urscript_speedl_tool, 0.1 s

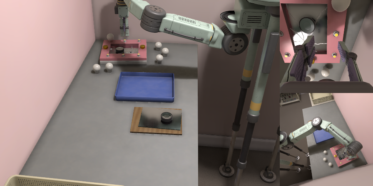R -92 742 1667, 1 100 0, 1 0 100, 52. Base. Camera 860, -1 57 82, 100 2 0

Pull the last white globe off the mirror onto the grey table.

speedl(in_tool([0.200, 0.072, -0.009, 0.00, 0.00, 0.00]), a=5)
rq_move(145)
set_base([0.000, 0.000, 0.00])
